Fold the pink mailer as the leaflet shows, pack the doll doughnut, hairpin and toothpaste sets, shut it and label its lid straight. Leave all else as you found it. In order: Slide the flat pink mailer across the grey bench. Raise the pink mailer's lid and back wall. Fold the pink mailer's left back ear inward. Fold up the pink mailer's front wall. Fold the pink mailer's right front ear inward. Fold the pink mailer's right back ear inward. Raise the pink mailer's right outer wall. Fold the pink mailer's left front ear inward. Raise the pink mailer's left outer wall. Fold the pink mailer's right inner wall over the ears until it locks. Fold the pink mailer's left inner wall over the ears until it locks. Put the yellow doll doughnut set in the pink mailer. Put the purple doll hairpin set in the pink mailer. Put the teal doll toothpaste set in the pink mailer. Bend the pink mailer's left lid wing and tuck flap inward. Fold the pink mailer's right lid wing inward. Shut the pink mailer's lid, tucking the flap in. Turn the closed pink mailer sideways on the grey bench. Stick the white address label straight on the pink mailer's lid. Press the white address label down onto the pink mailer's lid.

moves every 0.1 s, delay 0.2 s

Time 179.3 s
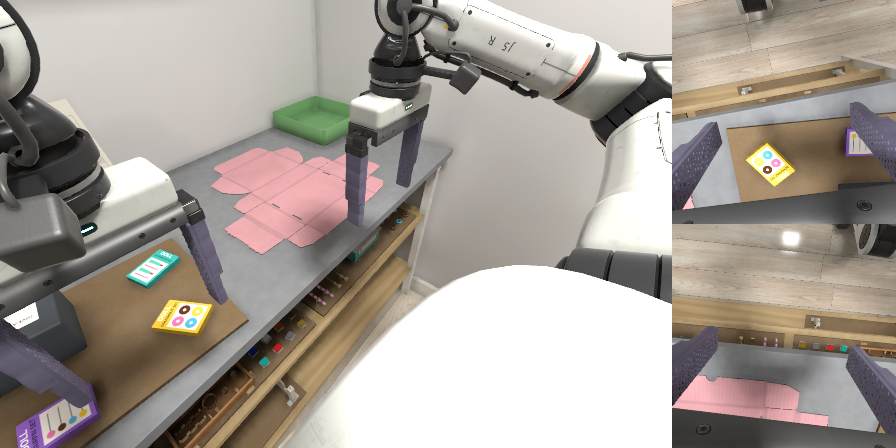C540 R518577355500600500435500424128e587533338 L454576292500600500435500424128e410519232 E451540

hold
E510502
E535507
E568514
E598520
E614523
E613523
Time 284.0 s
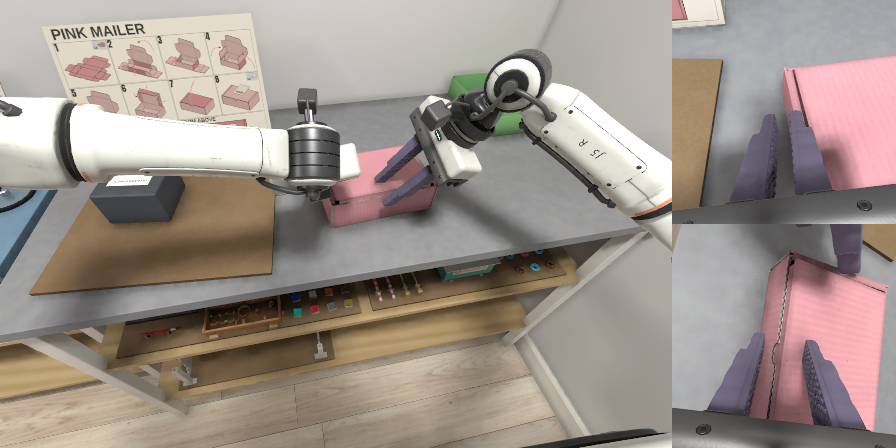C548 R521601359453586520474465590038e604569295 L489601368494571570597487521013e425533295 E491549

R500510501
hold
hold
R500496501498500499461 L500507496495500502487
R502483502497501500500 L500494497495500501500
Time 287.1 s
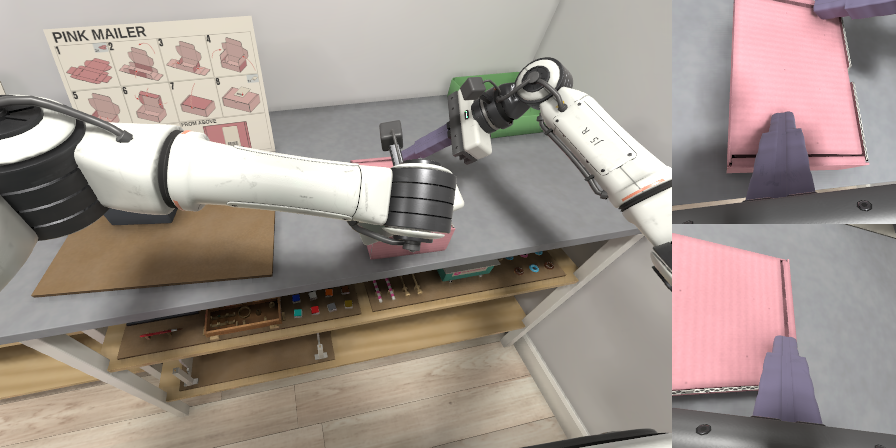C548 R534601387439573531505464593000e600570297 L526601345513575565591466521000e444538297 E491549

R501476500498500503540 L501476496498504500500
R508463495494499512540 L492472507503513504500
R516460490490498521540 L485480514506523507500
R520467490486500526540 L483489517508529509500
R520473490483504526540 L482493517509532510500
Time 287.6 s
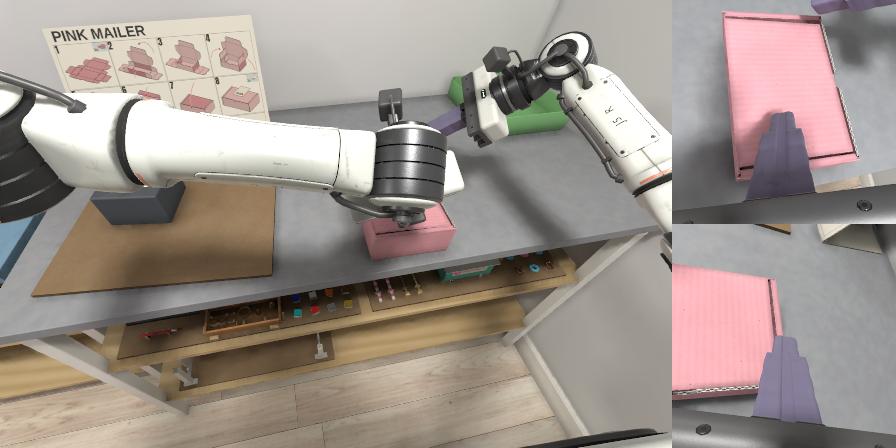C548 R538587384426563524509475596006e601566297 L524591346522575563596471501000e435532296 E491549

R518479490481507525527 L482495517509532510500e461490491
R517483491480509524500 L482495517509532509500e466490490
R516488491480511522500 L483497516508532510500
R515491492481512520500 L483497516508531510500e480489491
R513494493483512518500 L485495515508528508500e485493493
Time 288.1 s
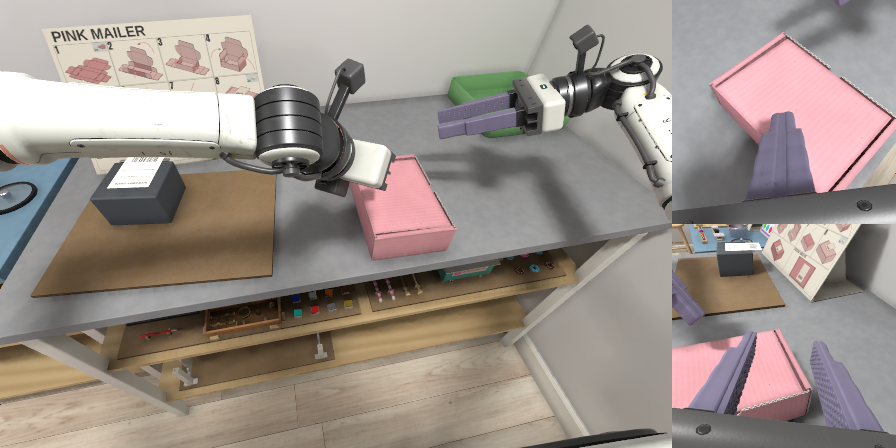C548 R548576379407531520526519595054e606570292 L514589356545571554581493442000e415527291 E491549

R512497494484512515500 L486494514508526507500
R511498494483513515500 L487497512507524507500
R512499494481516516500 L487498512506523507500
R513500493480517517500 L490498510505519506500
R513500493480518517500e517510458 L495499505503510504500
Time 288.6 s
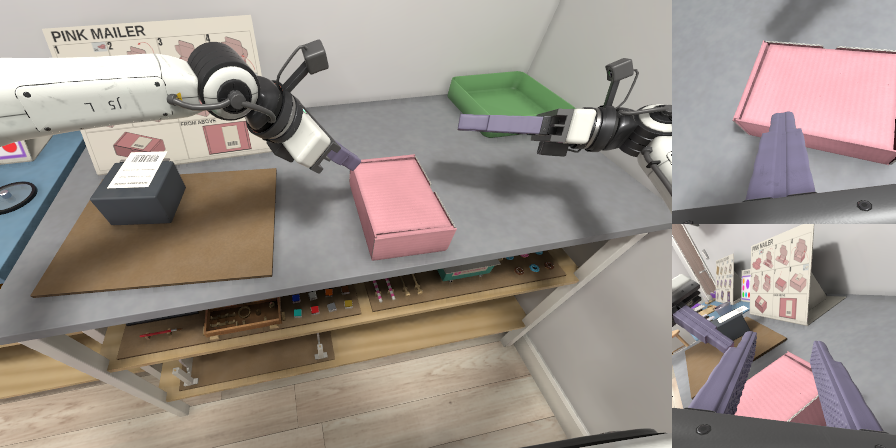C548 R555574375408511538537558572054e615578275 L506586363558572539544512411000e410530289 E491549

R512501493482517515500
R509501494485515512500 L500500500501500500500
R507501497488511509500 L500500500
R503501499494505505500
hold
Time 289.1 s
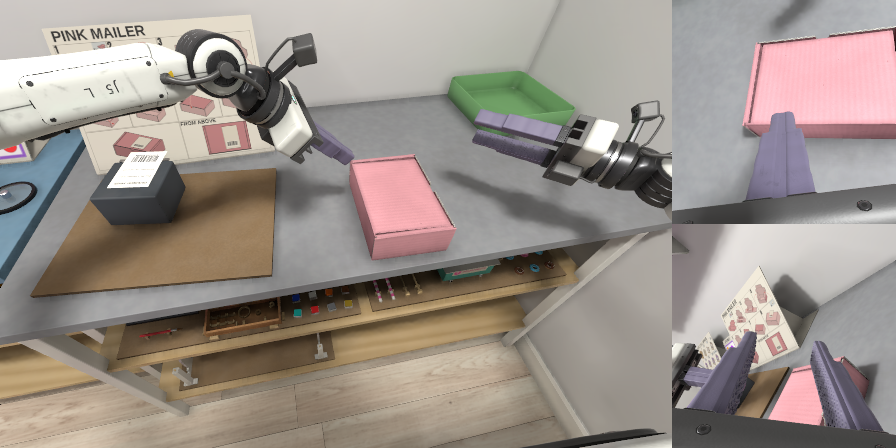C548 R561574372421505561535586538054e624579257 L504585365559572536536516408000e410532289 E491549

hold
hold
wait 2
R500500498
hold
R500499499
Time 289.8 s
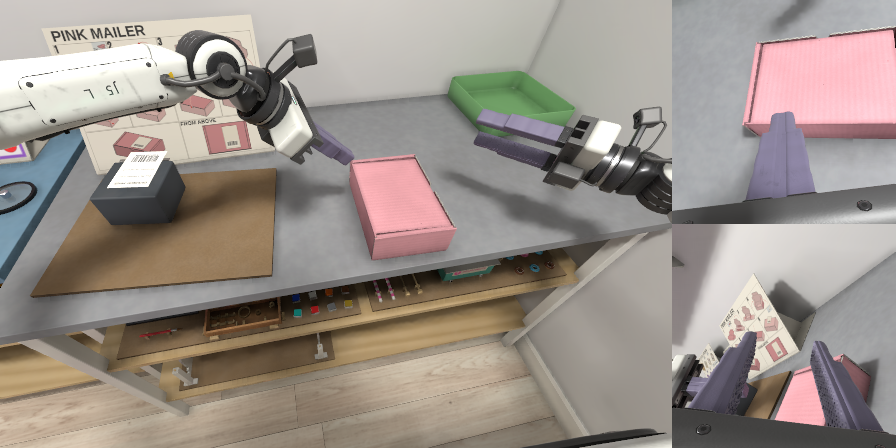C548 R561574372422505562534587536054e624579256 L504586365559573536536516408000e410532289 E491549

hold
hold
hold
Re504493500
Re510483500
Re512477500
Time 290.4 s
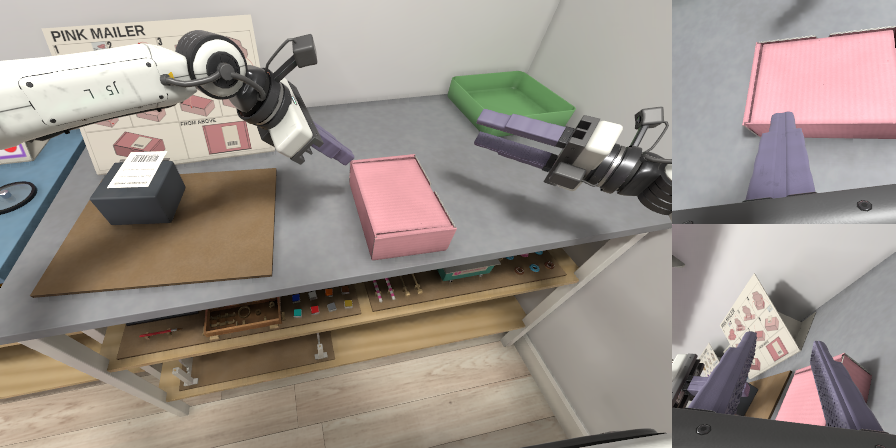C548 R561574372422504562534587537054e625577256 L504586365559573536536516408000e410532289 E491549

Re511477501
Re510477502
Re509477503
Re507479503
Re505483503
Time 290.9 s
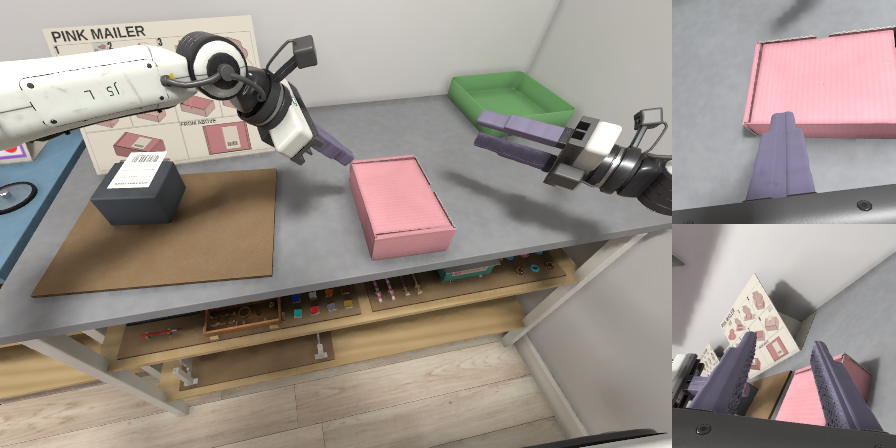C548 R561574372422505562534587536054e631565257 L504586365559573536536516408000e410532289 E491549

hold
hold
hold
B500500501
B500500508
B501500519
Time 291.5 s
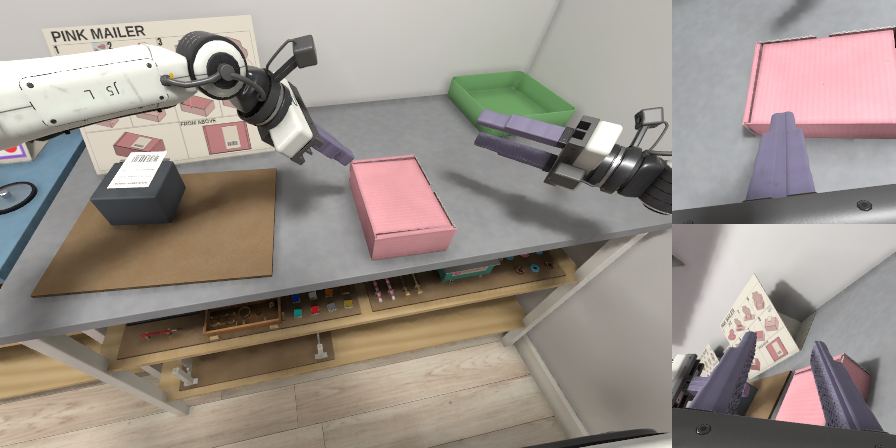C548 R561574372422505562534587537054e632561258 L504586365559573536536516408000e410532289 E491549

L499500500 B501500531
B501500541
R499500500 L499500500 B502500550
L499500500 B502500558
R499501501 B502500565
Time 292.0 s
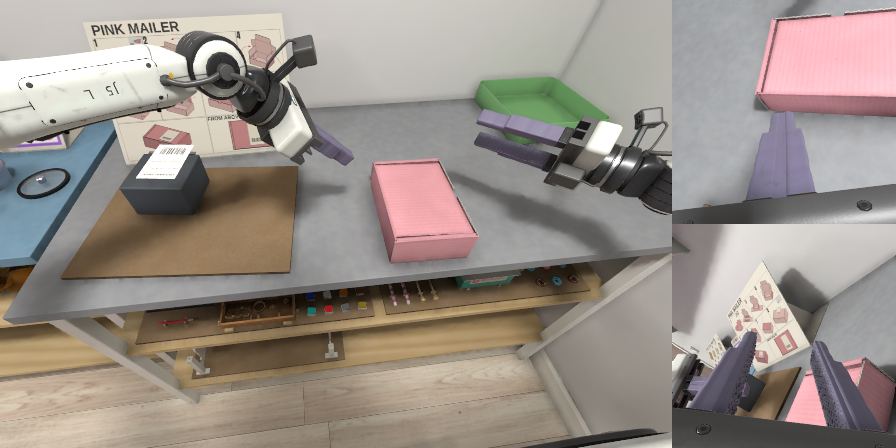C548 R561574372422505562534587537054e631561261 L504586365559573536536516408000e408532287 E491549

R499500500 B502500570
B502500574
L499500500 B503500576
B503500576
B502501575
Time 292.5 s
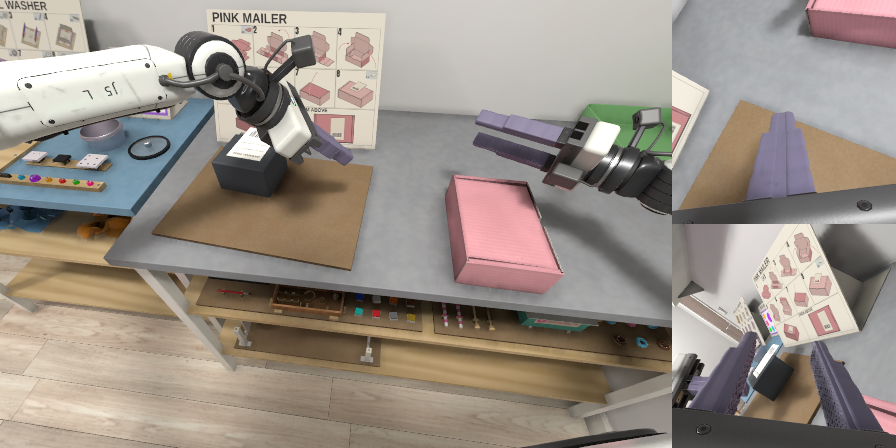C548 R561574372422505562534587537054e630561262 L504586365559572536536516408000e407532286 E491549

R500500500 B502501572
B502500567
B502500561
B502500553
L501500500 B502500545
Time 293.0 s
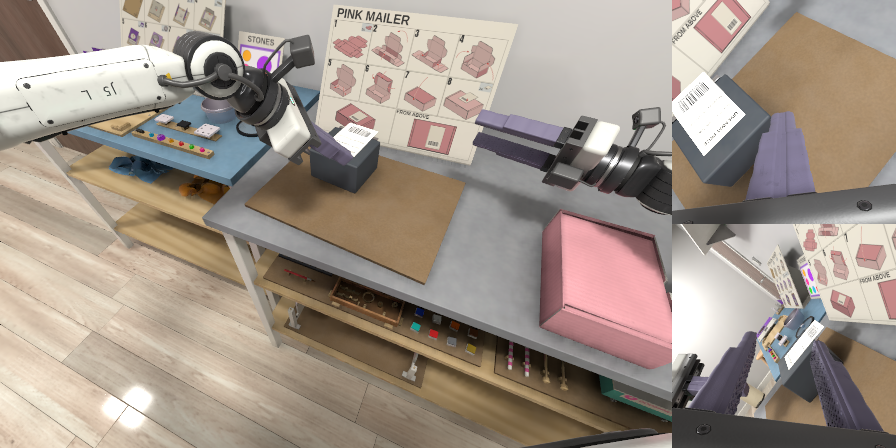C548 R561574372422505562534587537054e631561261 L504586365559572536536516408000e408532287 E491549

R501500499 L501500500 B501500535
R502500499 B501500524
B500500513
R502500500 L502500500
hold
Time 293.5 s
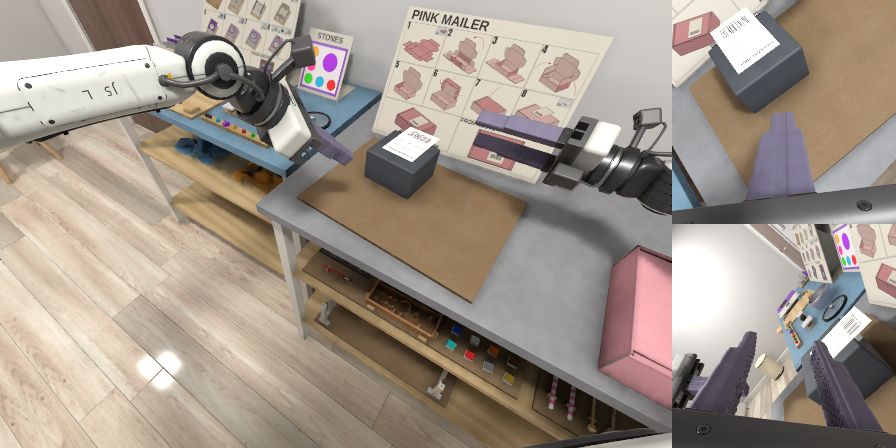C548 R561574372422505562534587537054e632561258 L504586365559572536536516408000e409532289 E491549

hold
hold
hold
hold
R503507513
R506514527
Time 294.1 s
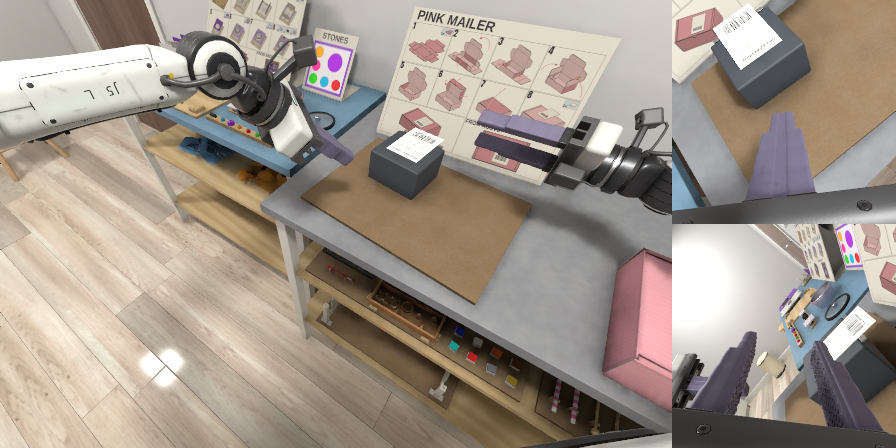C548 R561574372422505562534587537054e632561257 L504586365559573536536516408000e410532289 E491549

R507519537
R506523541
R502525533500500500500
R498526522
R495526513
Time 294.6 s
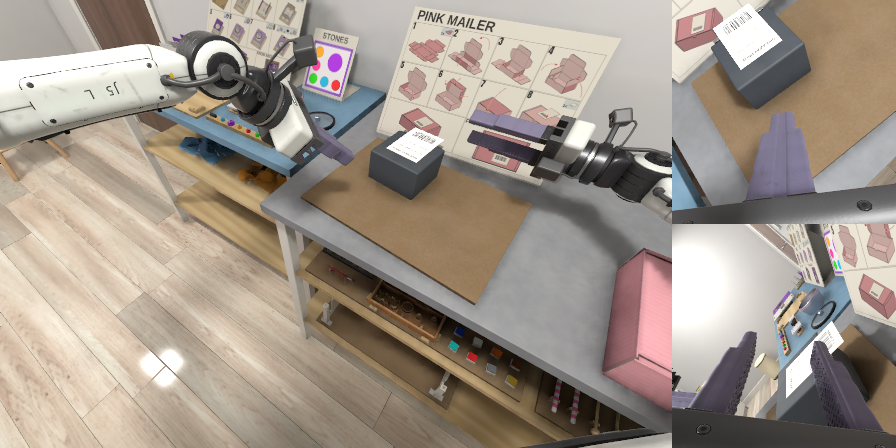C548 R564583388421504561533587537054e620573274 L504586365559573536536516408000e410532289 E491549

R493523508
R495515504
hold
hold
hold
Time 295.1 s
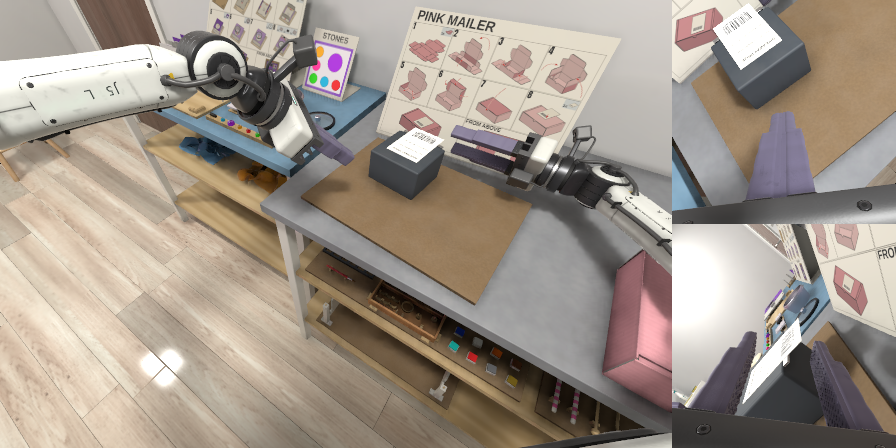C548 R561594394421504561533587537054e613578278 L504586365559573536536516408000e410532289 E491549

hold
hold
R501500500
hold
R501499500
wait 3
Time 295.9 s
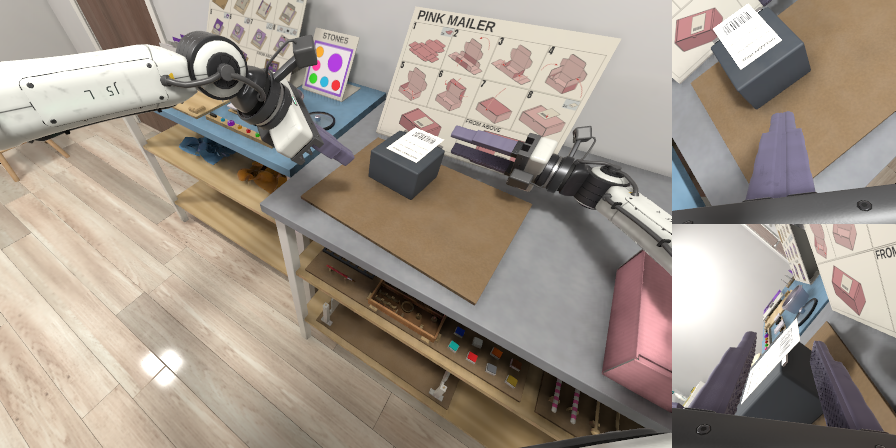C548 R562594394421504562534587537054e614577278 L504586365559573536536516408000e410532289 E491549

R491500507
R483501514
R480501517
R482501515
R487501511
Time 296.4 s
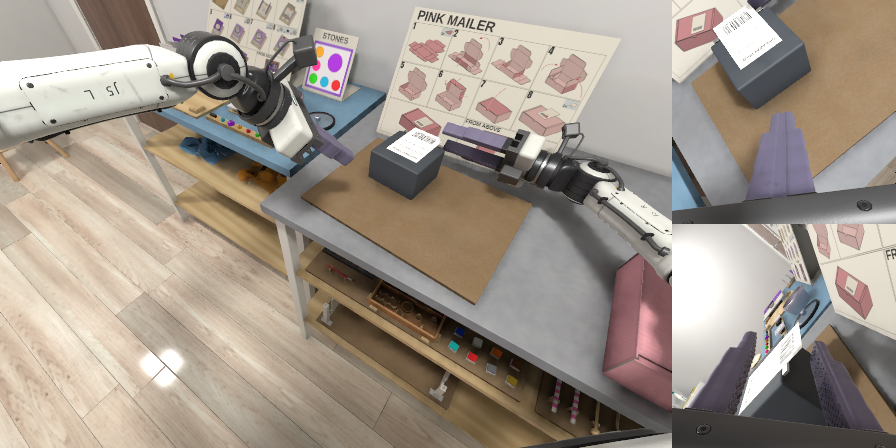C548 R556594399421504561534587537054e609578283 L504586365559573536536516408000e410532289 E491549

R492501506
R497500503
hold
hold
R500500499500500500460
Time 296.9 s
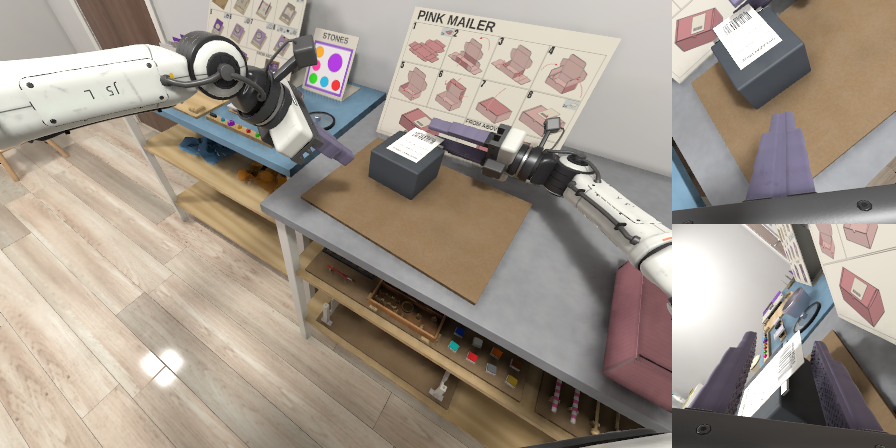C548 R552595402421504562534587537054e605578286 L504586365559573536536516408000e410532289 E491549

R500500499500500500460
R500500500500500500460
hold
R499500500500500500462
hold
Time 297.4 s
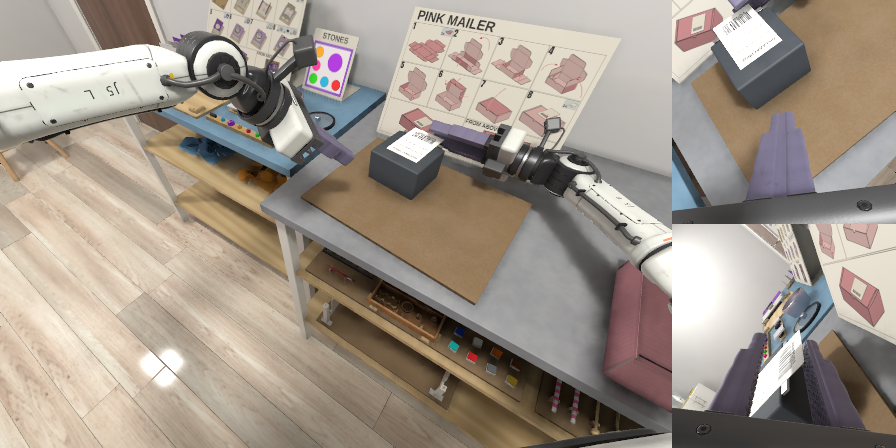C548 R552595402421504562534587537016e605578286 L504586365559573536536516408000e410532289 E491549

hold
hold
R500493500
R499484498499500501500
R497476496497500503500
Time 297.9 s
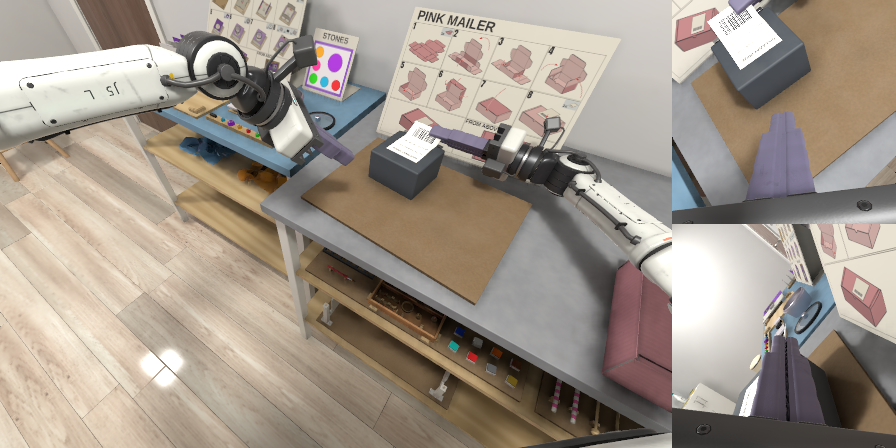C548 R552593402421505561534587537000e606578286 L504586365559573536536516408000e410532289 E491549

R495473495496500504500
R493466492
R489463488
R483471481
R478482476501500499500
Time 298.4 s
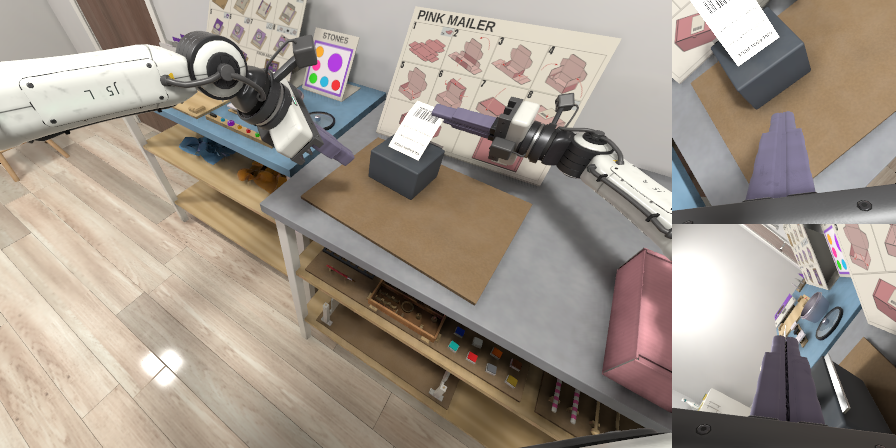C548 R548577398421504561530590533000e614572282 L504586365559572536536516408000e410532289 E491549

R485492484
hold
R500500500
hold
B500500499
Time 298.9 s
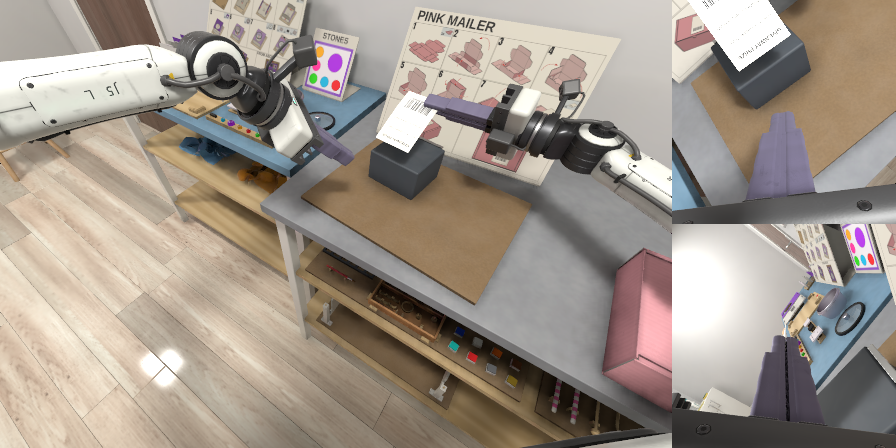C548 R542572391421504562531589533000e619569278 L504586365559573536536516408000e410532289 E491549

B500500494
B500500485
B500500475
R501500499 L501500500 B499500464
B499500455
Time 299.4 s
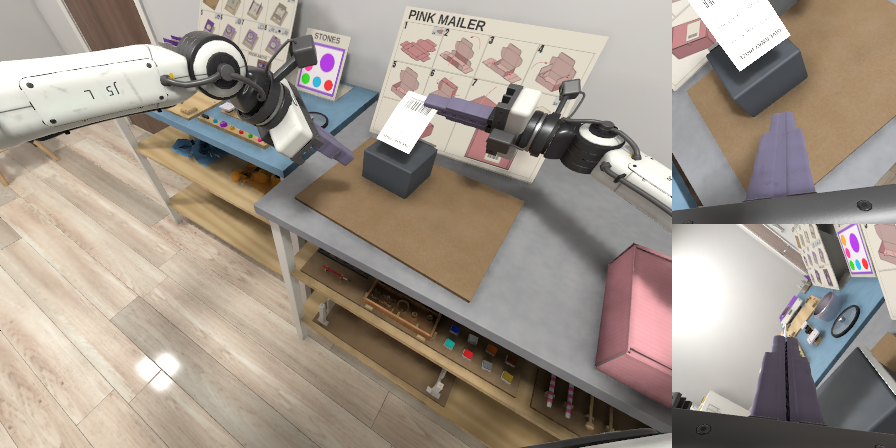C548 R542572391421504561531589534000e619569278 L504586365559572536536516408000e410532289 E491549

R502500500 B500500447
L501500500 B500500439
B499500433
R501500499 B499500428
B499500425
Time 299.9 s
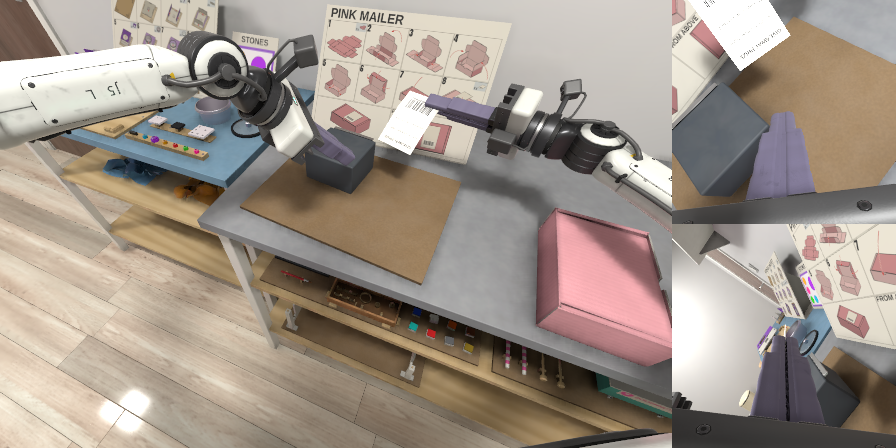C548 R542572391421504561531589534000e619569278 L505586365559573536536516408000e410532289 E491549

L501500500 B499500423
B499500423
B499500424
B500500427
L499500500 B500500431
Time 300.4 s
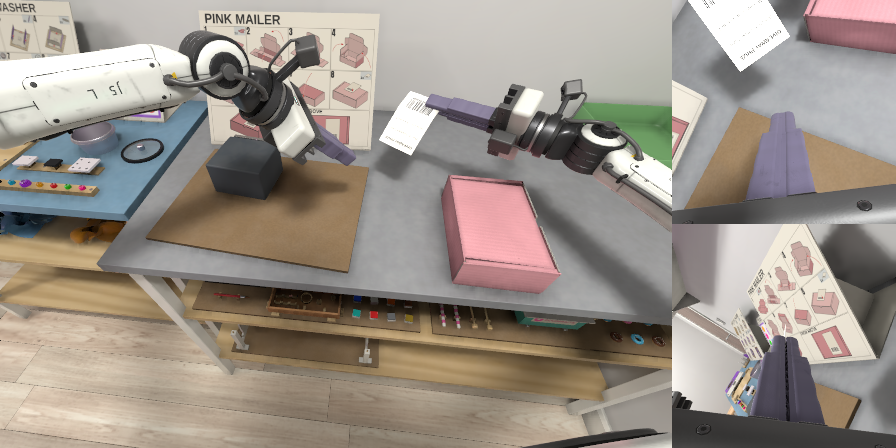C548 R543572391421504561531589534000e619569278 L505586365559573536536516408000e410532289 E491549

B499500436
B499500443
B499500450
R499500501 B500500459
L499500500 B500500469
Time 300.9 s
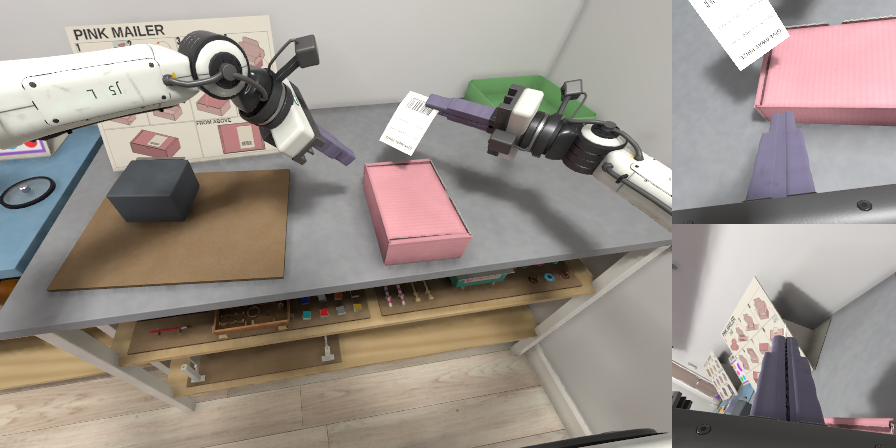C548 R543572391421504561531589534000e619569278 L505586365559573536536516408000e410532289 E491549

R498500500 B500500479
R498500500 B500500489
R498500500 L498500500
hold
hold
